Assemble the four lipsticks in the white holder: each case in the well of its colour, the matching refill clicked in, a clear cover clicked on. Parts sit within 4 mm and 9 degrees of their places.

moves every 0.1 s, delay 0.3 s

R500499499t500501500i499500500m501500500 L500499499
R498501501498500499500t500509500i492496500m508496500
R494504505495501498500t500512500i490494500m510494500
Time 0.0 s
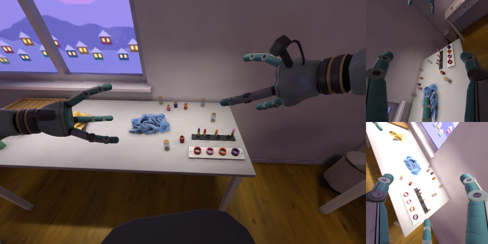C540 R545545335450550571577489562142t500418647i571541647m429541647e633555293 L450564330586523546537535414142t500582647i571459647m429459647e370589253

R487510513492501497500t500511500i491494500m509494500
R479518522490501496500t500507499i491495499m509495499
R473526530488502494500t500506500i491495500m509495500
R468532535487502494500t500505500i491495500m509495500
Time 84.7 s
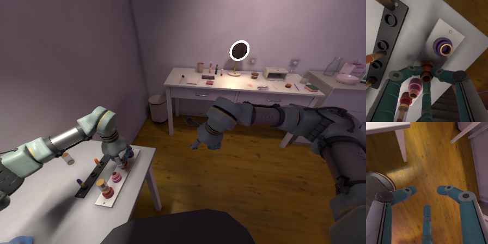C540 R524612348487592538583488555049t500467646i528516646m472517646e601565320 L435637341500600500561500579019t500517645i516491646m485490646e389583287

L500499499
hold
hold
hold
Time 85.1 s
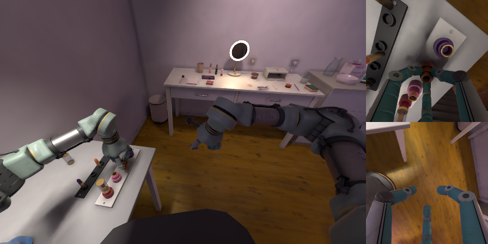C540 R524612348487592538583488555049t500467646i528516646m472517646e601565320 L435638341500600500561499579019t500517645i516491646m485491646e390583287

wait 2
L500497498t500480489i475513484m524516483
L500496498t500493497i491505496m509506496
Lt500501500i501500500m499500500
L500496499t500502500i501499500m498499500
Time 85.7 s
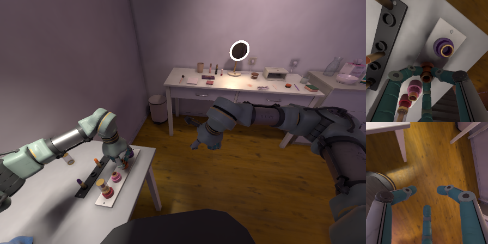C540 R524612348487592538583488555049t500467646i528516646m472517646e601565320 L435638341500600500561500579019t500517645i516491646m485491646e390583287

L500492499t500502500i502498500m498499500
L499485500t500503499i503498499m497498499
L493475505t500507500i505497500m494497500
L485467512t500506501
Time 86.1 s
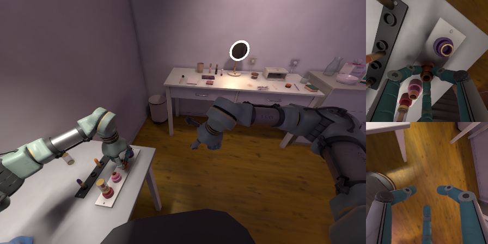C540 R524612348487592538583488555049t500467646i528516646m472517646e601565320 L435637341500600500561500579025t500520646i519490646m483489646e389583287

L473468523
L463474531
L456483537
L455490537i500499500
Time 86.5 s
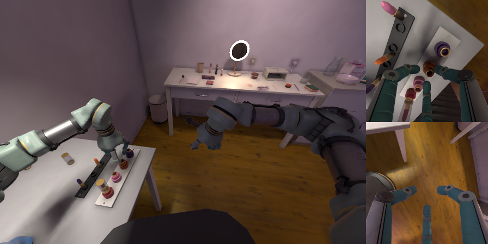C540 R524612348487592538583488555049t500467646i528516646m472517646e601565320 L431628344500600500561500579036t500526646i523487646m478487646e388578288

L460496533
L467500527t500501500
L478503519
L486504511
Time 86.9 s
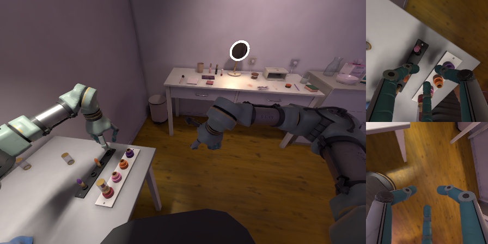C540 R524612348488592538583488555049t500467646i528516646m472517646e601565320 L415623357501600500561500579038t500527646i523487646m477486646e390570291

L494503504
hold
hold
hold
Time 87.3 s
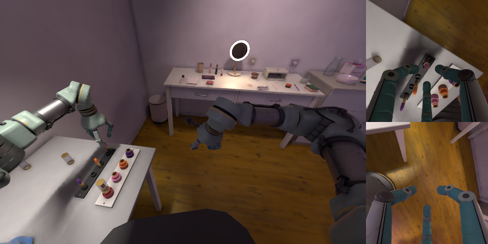C540 R524612348487592538583488555049t500467646i528516646m472517646e601564319 L407624364501600500561500579039t500528646i523486646m477486646e394568294

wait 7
L502502498t500496500i497502500m503502500
L502506498
L502513498t500499500i499501500m501501500
L501518498t500493498i491505497m509505497
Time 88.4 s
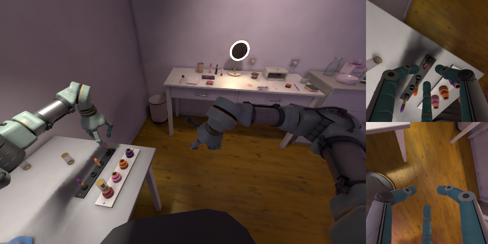C540 R524612348487592538583488555049t500467646i528516646m472517646e601565319 L407625364500600500561500579039t500528646i523486646m477486646e394568294

L501521498t500499500i499501500m501501500
L501521499t500494498i493504497m507504497
L501516499t500502501i503498501m497499501
L501512499e506511501
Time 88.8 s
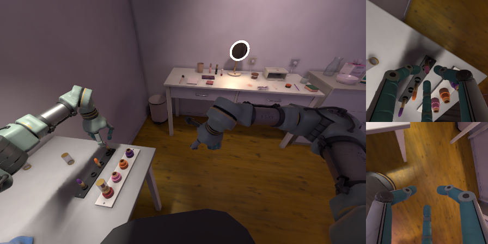C540 R524612348487592538583488555049t500467646i528516646m472517646e601565319 L407629364500600500561500579030t500523646i520489646m480488646e394571294

Li504498502m496498502e505508501
hold
hold
hold
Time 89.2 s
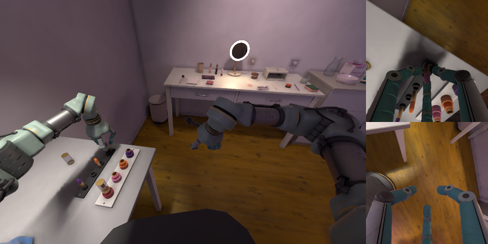C540 R524612348487592538583488555049t500467646i528516646m472517646e601565319 L407636364500600500561500579027t500522646i518489645m482490645e395575294

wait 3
L500499499500499500500t500492500i493504500m507504500
Lt500489500i490506500m510506500
Lt500493500i494503500m505503500
L500498499t500492496i489506494m511506494
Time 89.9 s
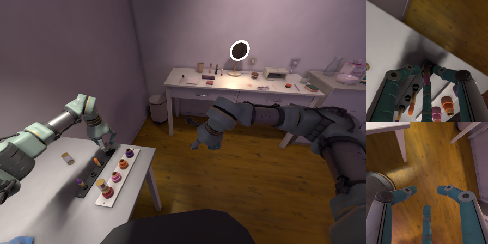C540 R524612348487592538583488555049t500467646i528516646m472517646e601564319 L407637364500600500561500579029t500523646i520489647m480489646e395576294

L500493498t500482490i477513484m523513484
L501486497501500501500t500474484i469518474m532518474
L505476491506499502500t500473482i467519471m533519471
L509469484512499503500t500473481i466520469m533519470
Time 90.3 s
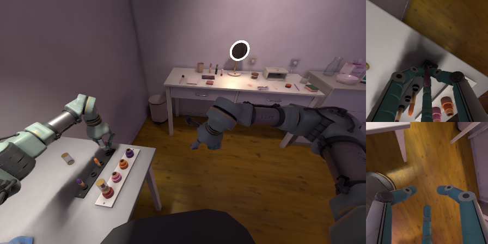C540 R524612348487592538583488555049t500467646i528516646m472517646e601564319 L407637364500600500560500580009t500512645i511494645m489494645e395576294

L515469473516498504500
L521474464517498504500i466519470m533519471
L527481457516497503500
L531485452513498501500e480509473
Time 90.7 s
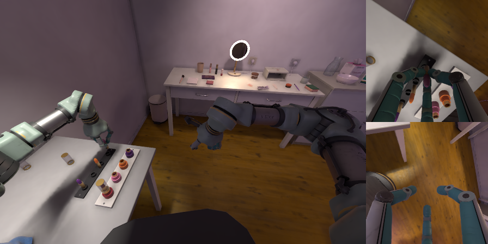C540 R524612347487592538583488555049t500467646i528516646m472517646e601564319 L409629361497599510559494580007t500511645i510494645m490495645e390574290

L533490449507497499500
L533494449500497498500
L531498453493497496500
L527502460486498495500
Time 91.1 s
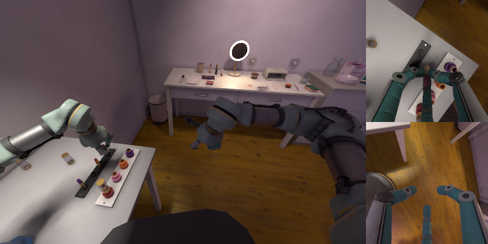C540 R524612348487592538583488555049t500467646i528516646m472517646e601564320 L419622346493596529557480580007t500511645i510494645m490494645e379575277

L521504470481498495500
L514505481479498496500
L508504490483499497500
L504502495490499498500
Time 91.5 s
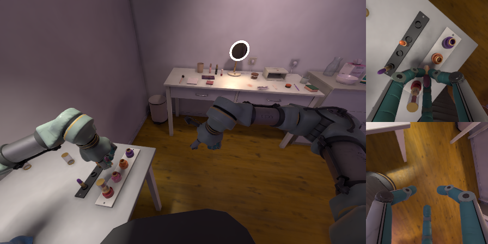C540 R524612348487592538583488555049t500467646i528516646m472517646e601565320 L430622330497598519553485583007t500511645i510494645m490494645e377576275

L501500497496500499500
hold
hold
hold
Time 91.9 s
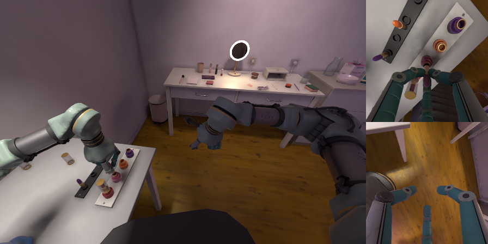C540 R524612348487592538583488555049t500467646i528516646m472517646e601564319 L433624326500600501551499586007t500511645i510494645m490494645e380576279

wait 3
L501499499
L501501500
L501502500
L501504500
L501504500
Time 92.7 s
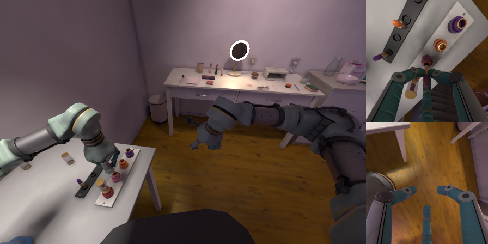C540 R524612348487592538583488555049t500467646i528516646m472517646e601564320 L433624326500600500552500586007t500511645i510494645m490494645e380576279

L500504499
L500504499t500474482i467520470m534518471
L500504499
L500504499
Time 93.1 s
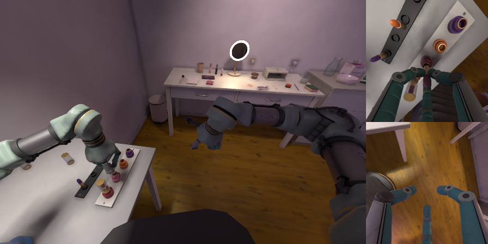C540 R524612348487592538583488555049t500467646i528516646m472517646e601564320 L433625326500600500552500586007t500511645i510494645m490494645e381576280

L500504499
L500504499
L501504499
L501503499
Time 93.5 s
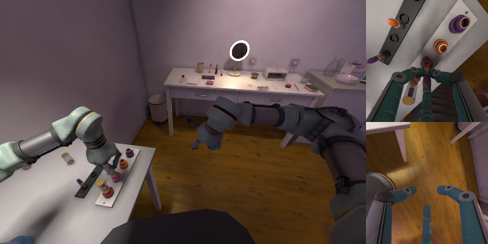C540 R524612348487592538583488555049t500467646i528516646m472517646e601564320 L433627326500600500552500586007t500511645i511494645m490494645e381578279

hold
Li467519471m533518471
hold
hold
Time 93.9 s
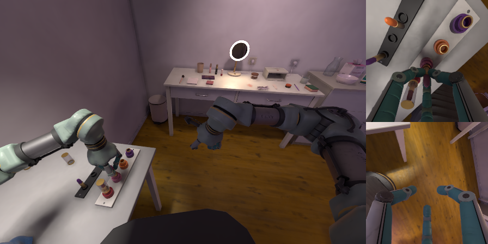C540 R524612348487592538583488555049t500467646i528516646m472517646e601564320 L433629326500600500552500586007t500511645i511494645m490494645e381579279

L500503499
L500507499
L500511499
L500510499
L500509499
